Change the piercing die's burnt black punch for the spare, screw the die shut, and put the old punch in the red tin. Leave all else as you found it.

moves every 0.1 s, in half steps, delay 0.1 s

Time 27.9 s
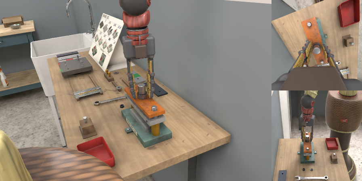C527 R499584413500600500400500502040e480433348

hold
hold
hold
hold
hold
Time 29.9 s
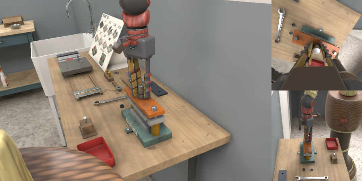C527 R499584413500600500587500450030e480433348

R497496495500378500500
R497496495500380500500
R497496495500380500500
R497496495501380498500
R499496496501380498500
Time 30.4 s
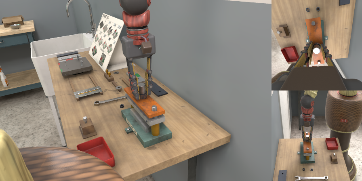C527 R499584413499600500586501551030e480434348

R499496496501380498500
R499496496501380498500
R499496496502380499500
R499496496502378499500
R499496496502378499500
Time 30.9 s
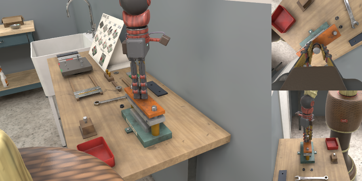C527 R499584413499600500500500600030e480434348

R499496496502380499510
R499496496502380499500
R499496496502388499500
R499496496502426501500
R499496496500476500500
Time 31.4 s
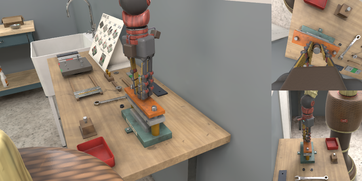C527 R499584413500600500415500553033e480433348

R499496498500540500500
R498498499500590500500
R498498499500616500500
R499496498500620500500
R499496498500620500500
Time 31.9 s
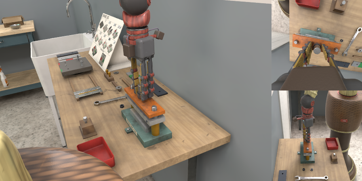C527 R499584413500600500456500590041e480434348

R499496498500620500500
R499498498500620500500
R498496499500620500500
R499496498499622502500
R499496498499622502500
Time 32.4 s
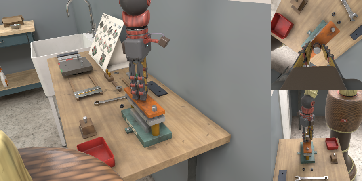C527 R499584413500600500555500583041e480434348

R499496498500620500500
R499496498500620500500
R499496498500620500500
R499496498499620502500
R499496498500620500500
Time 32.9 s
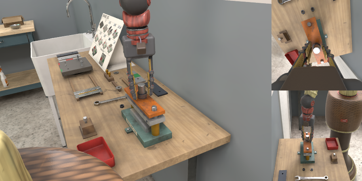C527 R499584413500600500600500494041e480434348

R499496498500620500500
R497496497500620500500
R497496497499620502500
R499496498499620502500
R499498498500620500500
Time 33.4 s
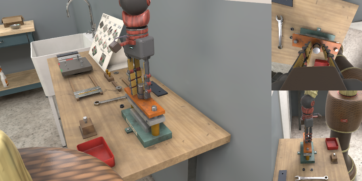C527 R499584413499600500545500411041e480434348

R499498498500622500500
R497496497500622500500
R499496498500620500500
R499496498500620500500
R499496498500620500500
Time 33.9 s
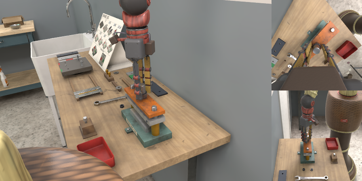C527 R499584413500600500445500417041e480434348

R499496498500620500460
R499496498500620500500
R499496498500612500500
R499496498502574501500
R499496498502532501500
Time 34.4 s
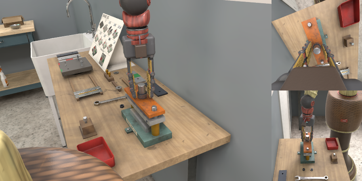C527 R499584413500600500400500502039e480434348

hold
R499496498
hold
hold
hold
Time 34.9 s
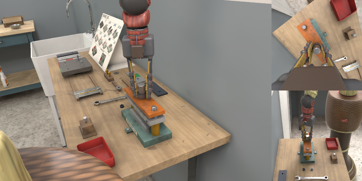C527 R499584413500600500400500508031e480433348

R499496498500452500500
R499496498500406500500
R499496498501382498500
R499496498501380498500
R499496498501380498500
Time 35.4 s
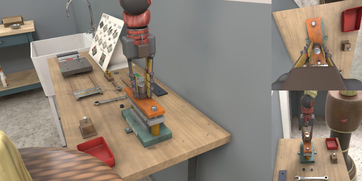C527 R499584413499600500414499449031e480434348

R497496497501380498500
R497496497502380499500
R497496497502378499500
R497496497502378501500
R497496495500380500500
